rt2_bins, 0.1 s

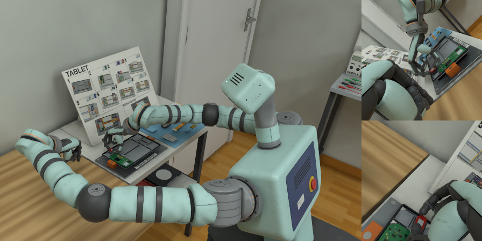R 662 104 18, -1 31 -95, 100 1 0, 9, tips 14 24 91, 15 53 92, 5 38 52. L 659 258 70, 3 -32 -95, -8 94 -32, 0, tips 18 -37 67, 15 -39 104, 5 -37 62. Base. Camera -104 866 814, 46 -73 -52, -81 -58 10

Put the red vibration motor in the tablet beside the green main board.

0 128 128 127 128 128 127 255 128 128 128 128 128 128 128 128 128 128 128 128 128 128 128 255 128 128 128 128 128 128 128 128 128 128 128 128
